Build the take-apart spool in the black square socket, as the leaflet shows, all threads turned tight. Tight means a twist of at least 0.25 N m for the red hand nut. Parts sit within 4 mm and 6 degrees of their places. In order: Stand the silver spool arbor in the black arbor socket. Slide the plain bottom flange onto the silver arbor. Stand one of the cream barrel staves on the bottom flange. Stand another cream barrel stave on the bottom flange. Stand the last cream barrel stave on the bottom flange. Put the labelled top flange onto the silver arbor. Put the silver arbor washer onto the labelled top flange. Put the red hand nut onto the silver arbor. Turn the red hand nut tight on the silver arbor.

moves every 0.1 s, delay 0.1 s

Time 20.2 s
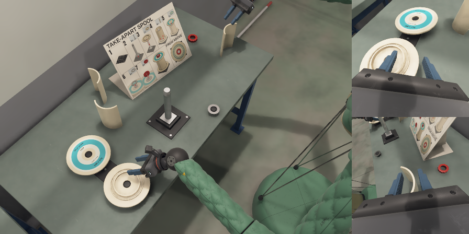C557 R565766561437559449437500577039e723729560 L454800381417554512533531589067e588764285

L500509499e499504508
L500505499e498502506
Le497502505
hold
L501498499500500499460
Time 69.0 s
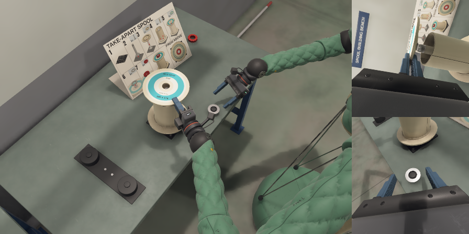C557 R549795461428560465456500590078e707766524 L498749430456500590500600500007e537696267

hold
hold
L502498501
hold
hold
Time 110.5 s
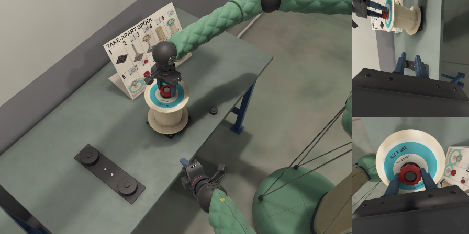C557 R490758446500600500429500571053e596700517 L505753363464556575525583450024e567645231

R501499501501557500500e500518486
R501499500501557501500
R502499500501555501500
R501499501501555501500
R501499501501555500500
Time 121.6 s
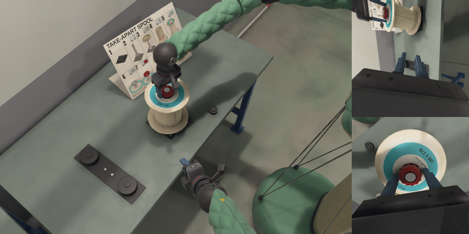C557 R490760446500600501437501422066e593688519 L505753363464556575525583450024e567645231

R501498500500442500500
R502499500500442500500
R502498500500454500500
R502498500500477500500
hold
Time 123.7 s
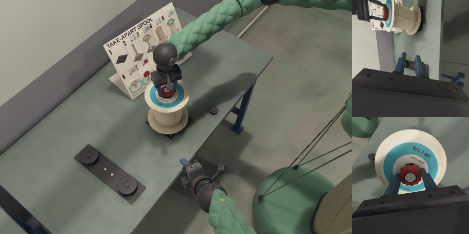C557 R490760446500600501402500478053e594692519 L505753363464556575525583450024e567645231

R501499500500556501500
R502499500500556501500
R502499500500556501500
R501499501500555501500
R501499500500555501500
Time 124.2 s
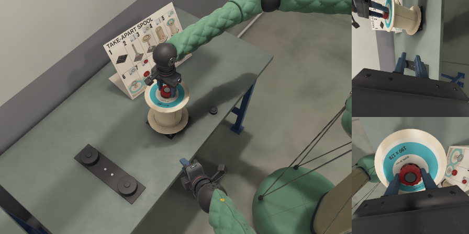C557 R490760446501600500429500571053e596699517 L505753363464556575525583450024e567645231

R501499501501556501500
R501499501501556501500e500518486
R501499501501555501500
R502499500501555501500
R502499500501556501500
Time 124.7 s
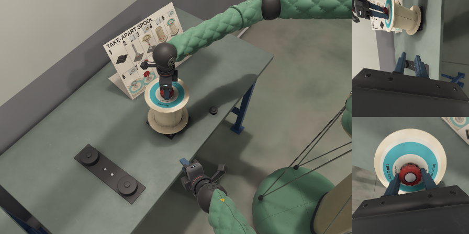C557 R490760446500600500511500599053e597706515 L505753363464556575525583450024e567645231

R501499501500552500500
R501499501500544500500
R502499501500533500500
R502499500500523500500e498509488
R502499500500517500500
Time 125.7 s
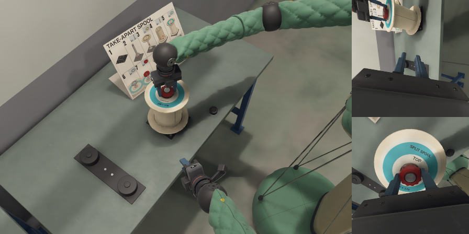C557 R490760446500600500594500534053e600716510 L505753363464556575525583450024e567645231

hold
hold
R501499500500501500521
hold
hold
R502498500
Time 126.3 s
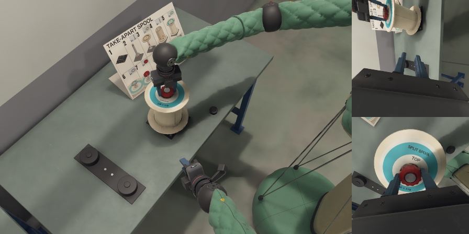C557 R490760446500600500595500530073e600717509 L505753363464556575525583450024e567645231

hold
hold
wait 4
R501492500
R501483500
R502472501
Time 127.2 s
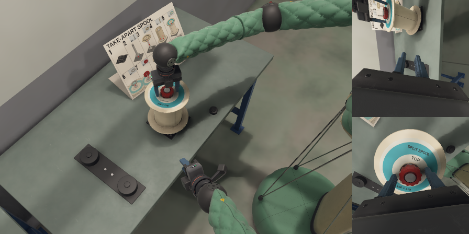C557 R490758446500600500596500529074e599715510 L505753363464556575525583450024e567645231

R503466504
R506463514
R510464524e500479518
R514471535e506475529
R516473542
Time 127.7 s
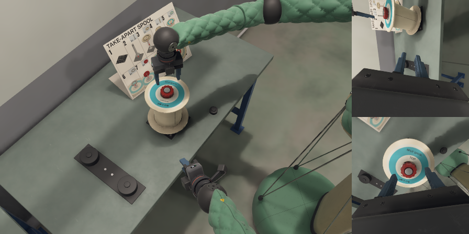C557 R492744451500600500596500529074e600709516 L505753363464556575525583450024e567645231

R517477544e512477532
R516478540e512473531
R512483530e507479520
R508489519
R504494508
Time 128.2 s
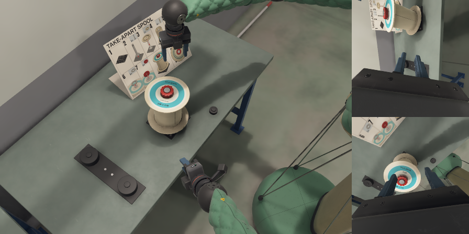C557 R499732472500600500596500529074e608696535 L506753364464556574525583450024e568645231

R502497502
hold
hold
hold
R502498501
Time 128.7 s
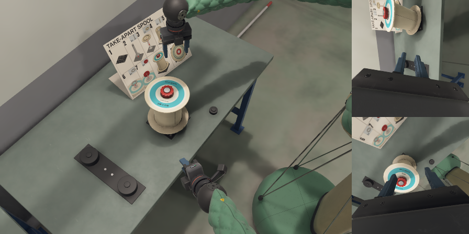C557 R500731473500600500596500529074e609696536 L505753364464556575525583450024e567645231

R502498501
R502498501
hold
hold
hold
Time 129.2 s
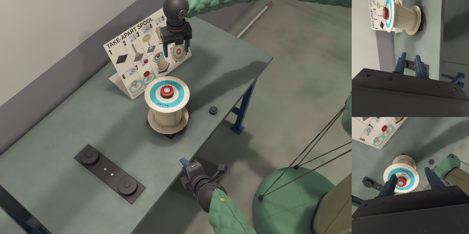C557 R500731474500600500596500529074e609696536 L505753364464556575525583450024e568645231

hold
hold
hold
hold
hold
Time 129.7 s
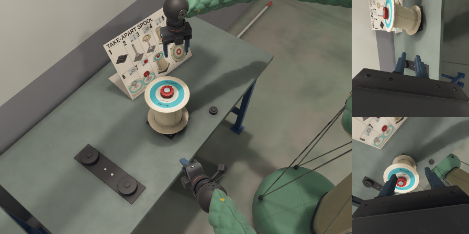C557 R500731474500600500596500529074e609696536 L505753364464556575525583450024e567645231

done
